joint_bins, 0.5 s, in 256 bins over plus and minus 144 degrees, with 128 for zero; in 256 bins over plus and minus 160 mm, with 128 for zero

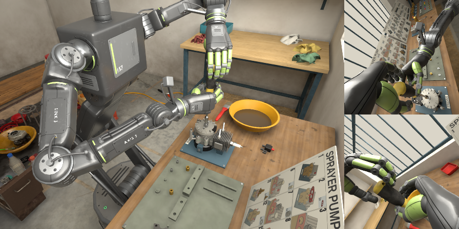R joints 43 48 -56 122 56 -12 96, 437 5 1103, -12 99 -2, 99 12 -1, 19, tips 15 33 124, 23 68 125, 6 66 125, -10 43 56, -22 42 51. L joints 116 33 -93 105 106 -59 11, 435 4 1163, 0 0 -100, -46 89 0, 58, tips 15 -11 124, 21 -83 125, 4 -83 125, -12 -84 122, -28 -86 109. Torso joints 447. Base. Camera 627 -635 1476, -37 71 -60, 89 45 -2

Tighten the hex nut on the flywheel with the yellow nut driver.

126 127 130 128 126 127 129 11 128 128 128 128 128 128 128 128 128 128 128 128 128 128 128 128 128 128 128 128 128 128 153 128 128 128 128 128 128 128 128 128 128 128 128 128 128 128 128 128 128 128
